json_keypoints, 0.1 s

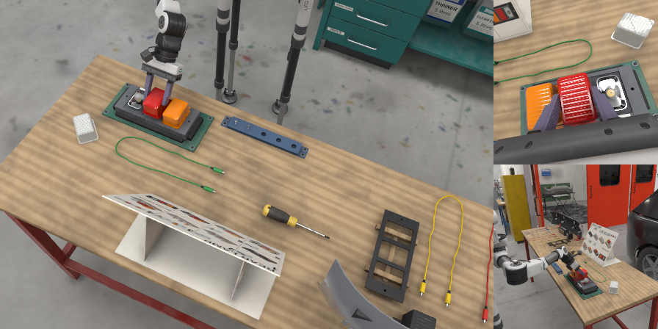R 685 -238 95, 58 -12 -81, -20 -98 0, 51. Base. Camera 1458 122 1106, -52 -4 -86, -20 98 8
{"arm": {"points": [616.0, -223.6, 192.2, 692.6, -202.6, 95.4, 678.3, -272.6, 95.3]}, "base": [0.0, 0.0, 0.000]}

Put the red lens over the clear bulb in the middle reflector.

{"arm": {"points": [616.6, -222.8, 183.5, 692.3, -203.9, 86.2, 678.6, -271.1, 86.6]}}
